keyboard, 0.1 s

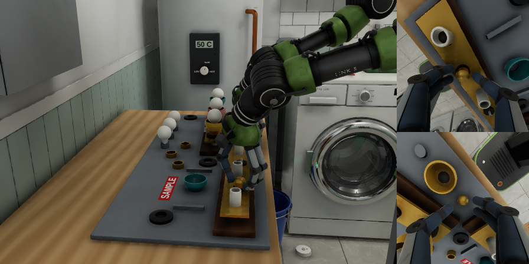R 134 406 1125, 0 100 0, 70 0 -71, 36, tips 0 -27 145, 12 26 147, -12 26 146. L 88 393 802, 1 100 -1, -73 1 68, 33, tips 0 26 146, 12 -24 147, -12 -25 147. Base. Camera 470, 0 33 94, 100 1 0

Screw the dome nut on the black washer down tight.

L> q4
